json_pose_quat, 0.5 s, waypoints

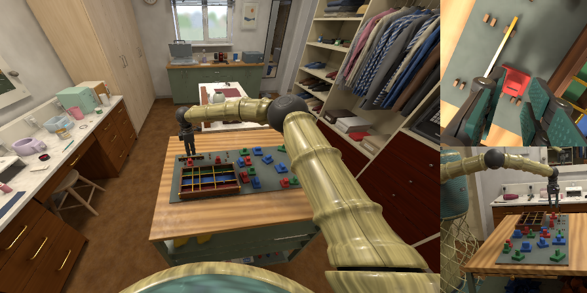R 802 243 123, 0 -1 -100, -90 -43 1, 28. Base. Camera 135 8 719, 77 7 -63, 9 -100 0
{"arm": {"position": [0.802, 0.243, 0.123], "rotation": [0.004, 0.845, -0.535, 0.000], "gripper": 0.028}, "base": [0.000, 0.000, 0.000]}

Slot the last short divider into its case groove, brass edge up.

{"arm": {"position": [0.836, 0.261, 0.093], "rotation": [0.001, 0.781, -0.624, 0.004]}}
